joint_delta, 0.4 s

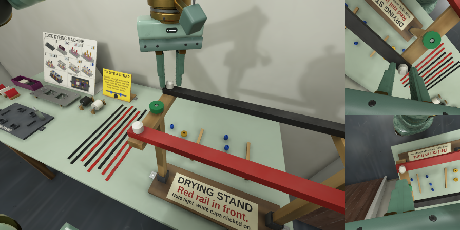R joints 148 48 -86 121 -90 133 32, 292 -191 1239, 2 0 -100, 1 100 0, 0. L joints 131 36 -96 103 -102 120 -123, 436 147 1161, -1 0 -100, -50 86 0, 25. Torso joints 298. Base. Head 22 43. Camera 159 31 1338, 67 27 -69, 37 -93 0

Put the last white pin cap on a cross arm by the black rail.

L508498500494503508493506 B500500500
